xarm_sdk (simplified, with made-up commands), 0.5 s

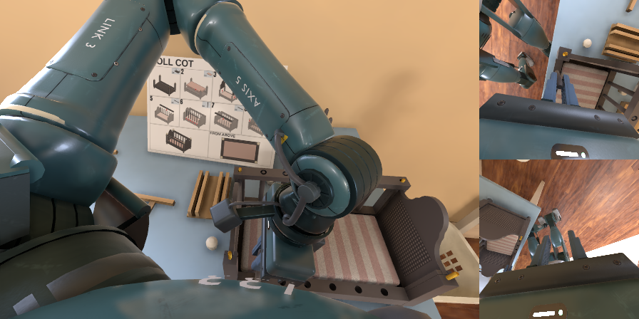R 409 -327 300, -24 6 -97, -25 -97 0, 35. L 224 102 161, -13 22 -97, 86 51 0, 11. Base. Head 36 45. Camera 95 48 513, 57 42 -71, 59 -81 0
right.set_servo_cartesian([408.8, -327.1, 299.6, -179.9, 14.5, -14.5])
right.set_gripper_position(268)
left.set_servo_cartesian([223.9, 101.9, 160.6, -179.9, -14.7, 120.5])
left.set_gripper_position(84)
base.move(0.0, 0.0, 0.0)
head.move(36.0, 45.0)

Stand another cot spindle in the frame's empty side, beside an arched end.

right.set_servo_cartesian([408.7, -327.2, 299.6, -179.9, 14.4, -14.5])
left.set_servo_cartesian([223.9, 101.7, 138.0, -179.9, -14.7, 120.5])
left.set_gripper_position(4)
base.move(-0.1, 0.0, 0.0)
